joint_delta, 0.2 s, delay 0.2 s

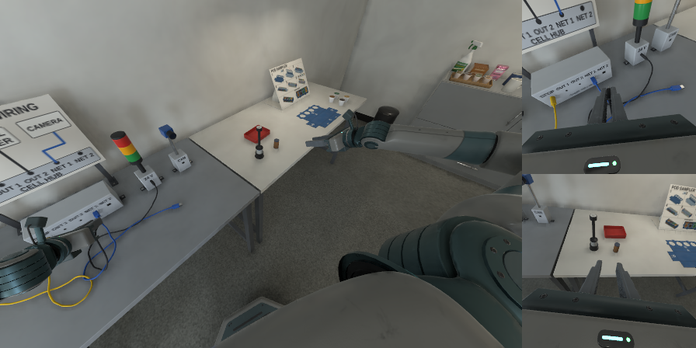R joints 102 95 -118 119 53 -24 -146, 582 -513 217, 80 17 -57, 21 -98 0, 34. L joints 83 66 -116 124 7 -52 -86, 636 353 122, 79 -5 -61, -6 -100 0, 10. Torso joints 754. Base. Head -26 47. Camera 125 -36 679, 61 -30 -73, -44 -90 0

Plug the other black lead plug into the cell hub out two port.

R500500499500499501501500 L435437527425504345636490 B500500500
